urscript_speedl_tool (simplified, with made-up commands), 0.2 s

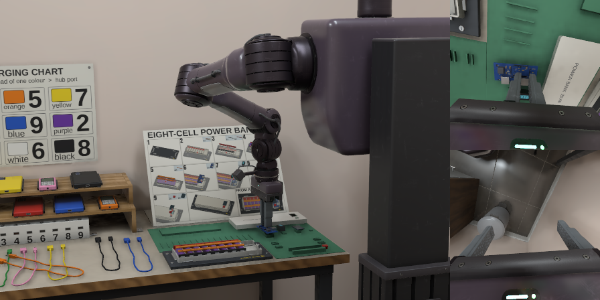R 498 403 2008, 0 100 0, -66 0 75, 110. L 108 543 1826, 0 100 0, -36 0 93, 12. Base. Camera 576, 0 18 98, 100 1 0

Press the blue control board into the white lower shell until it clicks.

right: speedl(in_tool([0.000, 0.000, 0.000, 0.00, 0.00, 0.00]), a=5)
right: rq_move(0)
left: speedl(in_tool([0.066, -0.079, -0.075, -0.01, 0.00, 0.07]), a=5)
left: rq_move(255)
set_base([0.000, 0.000, 0.00])
